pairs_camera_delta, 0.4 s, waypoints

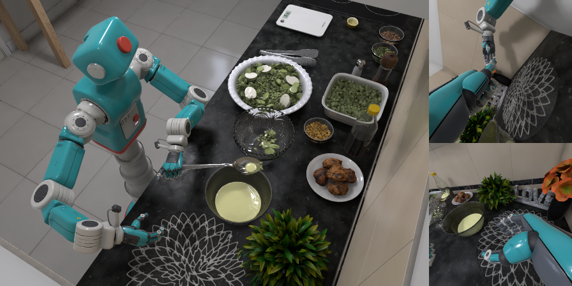R -154 200 891, 43 -34 83, 79 58 -17, 41, tips 10 6 82, 14 56 82, 3 56 82, -8 56 81, -18 58 72. L -125 117 1031, 5 93 37, 21 -37 90, 0, tips 36 -66 51, 15 -31 37, 3 -30 35, -8 -28 32, -20 -28 31. Camera 1936, -4 -58 -82

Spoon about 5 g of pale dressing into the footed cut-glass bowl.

R: position x=+0 y=+0 z=+0 grip=+1 thumb thumb_x=+0 thumb_y=+0 thumb_z=+0 index index_x=+0 index_y=-1 index_z=+0 ring ring_x=+0 ring_y=+0 ring_z=+0 | L: position x=+29 y=-30 z=+16 rotation rx=-0.5 ry=-5.5 rz=-8.2 thumb thumb_x=+0 thumb_y=+0 thumb_z=+0 index index_x=+1 index_y=-2 index_z=-1 middle middle_x=+0 middle_y=-3 middle_z=-1 ring ring_x=+0 ring_y=-3 ring_z=-1 little little_x=+0 little_y=-2 little_z=-1
